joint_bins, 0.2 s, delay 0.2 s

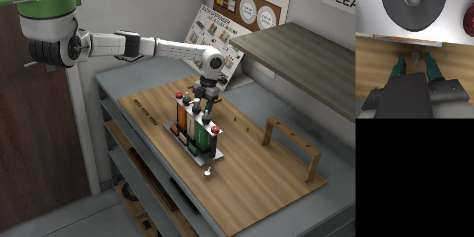R joints -41 66 91 62 -78 -90 141, 839 27 73, -25 -7 -97, -28 96 1, 46. Torso joints 570. Base. Camera 154 -934 950, 41 68 -61, 86 -51 0

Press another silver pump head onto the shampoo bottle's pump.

131 123 128 119 131 133 132 125 128 128 128 128
